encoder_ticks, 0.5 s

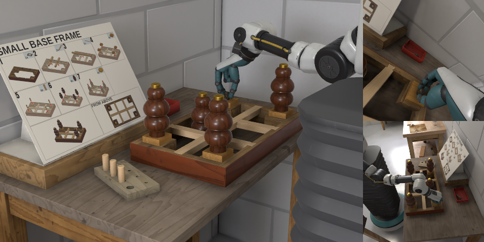R joints 39 18 60 20 -63 -11, 628 -388 85, 0 0 -100, 100 1 0, 8, tips 15 33 124, 24 57 126, 6 56 125, -10 40 63, -21 39 57. Torso joints 404. Base. Camera -251 940 566, 59 -73 -34, -78 -62 -1
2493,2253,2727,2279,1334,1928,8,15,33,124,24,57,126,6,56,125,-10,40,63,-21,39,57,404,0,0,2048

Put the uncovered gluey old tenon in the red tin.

2477,2213,2744,2100,1334,2180,0,16,45,121,22,50,124,6,53,123,-10,40,58,-21,40,53,404,0,0,2048
